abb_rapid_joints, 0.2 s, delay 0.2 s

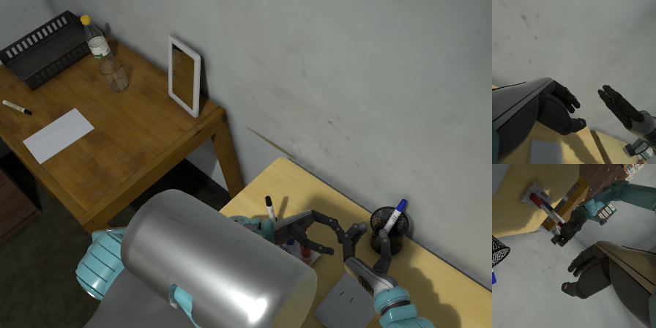R joints 8 24 -28 132 49 -30 -114, 457 -33 966, 96 29 0, -29 96 -1, 24, tips 15 27 125, 21 66 125, 4 66 125. L joints 20 44 -47 111 -24 10 148, 427 40 898, -6 -100 -3, -100 6 -2, 23, tips 15 -27 124, 21 -66 125, 4 -66 125. Torso joints 262. Base. Camera 1 -228 1836, 42 47 -78, 60 -79 -16
T_ROB_R: MoveAbsJ [8.4,24.2,-27.7,131.6,49.3,-29.8,-113.6], vmax, fine, tool0;
T_ROB_R: g_MoveTo 23.7;
T_ROB_R: Set_thumb [15.0,27.5,124.7];
T_ROB_R: Set_index [21.3,66.0,125.2];
T_ROB_R: Set_middle [4.4,66.4,125.2];
T_ROB_L: MoveAbsJ [19.7,43.9,-46.8,111.1,-23.6,9.5,147.9], vmax, fine, tool0;
T_ROB_L: g_MoveTo 23.3;
T_ROB_L: Set_thumb [14.5,-27.5,124.5];
T_ROB_L: Set_index [21.3,-65.7,125.1];
T_ROB_L: Set_middle [3.9,-65.9,125.2];
Set_torso [262.4];
Set_base [0.0,0.0,0.0];

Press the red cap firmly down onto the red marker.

T_ROB_R: MoveAbsJ [8.8,23.9,-27.6,131.5,49.2,-30.2,-113.4], vmax, fine, tool0;
T_ROB_R: g_MoveTo 23.9;
T_ROB_R: Set_thumb [14.9,27.6,124.7];
T_ROB_R: Set_index [21.3,66.2,125.2];
T_ROB_R: Set_middle [4.4,67.0,125.2];
T_ROB_L: MoveAbsJ [17.2,41.2,-44.8,107.7,-23.4,13.1,147.2], vmax, fine, tool0;
T_ROB_L: g_MoveTo 23.2;
T_ROB_L: Set_thumb [14.7,-27.4,124.4];
T_ROB_L: Set_index [21.3,-65.8,125.1];
Set_torso [261.2];
Set_base [0.0,0.3,0.0];
